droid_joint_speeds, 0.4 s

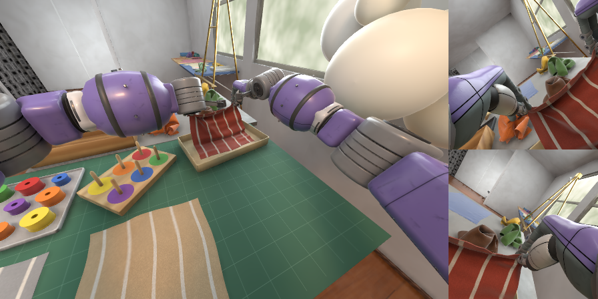R joints 121 14 -69 48 -125 35 -162, 837 -46 135, 47 17 -87, 81 30 50, 0, tips 15 47 123, 22 54 127, 3 46 125, -13 47 122. L joints 132 28 -94 88 28 -77 86, 739 117 136, 48 14 -87, -83 -24 -50, 0, tips 12 -48 124, 21 -51 126, 1 -52 128, -13 -47 122. Torso joints 246. Base. Head 0 37. Camera 219 0 361, 80 0 -60, 0 -100 0

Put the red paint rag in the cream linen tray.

[-0.01, -0.09, 0.00, -0.19, 0.07, -0.08, -0.12, 1.00, 0.000, 0.000, 0.000, 0.000, 0.000, 0.000, 0.000, 0.000, 0.000, 0.000, 0.000, 0.000, -0.05, -0.02, -0.01, -0.08, -0.04, 0.07, 0.00, 1.00, 0.000, 0.000, 0.000, 0.000, 0.000, 0.000, 0.000, 0.000, 0.000, 0.000, 0.000, 0.000, 0.000, 0.000, 0.000, 0.000, 0.00, 0.00]
